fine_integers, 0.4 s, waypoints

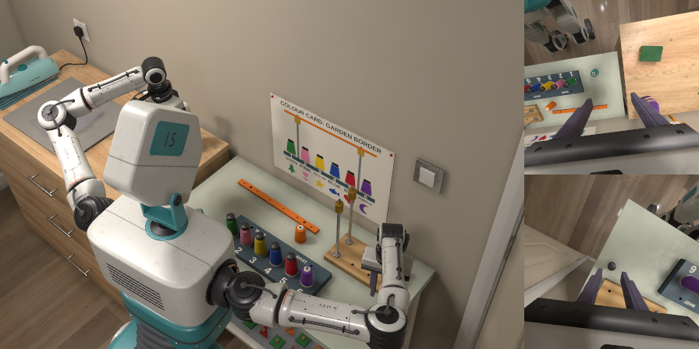R 410 -428 87, 0 0 -100, -21 98 0, 44. L 441 311 328, 9 -1 -100, 14 99 0, 90. Base. Camera -547 -761 1554, 57 43 -70, 56 -83 -6
40960,-42756,8678,-3363,31226,42,4359,44078,31077,32790,2139,30415,-126,9007,0,0,0

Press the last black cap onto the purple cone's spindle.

40884,-42688,4836,-3362,31222,34,4359,44075,31068,32790,2141,30416,-124,9007,-1,-2,0
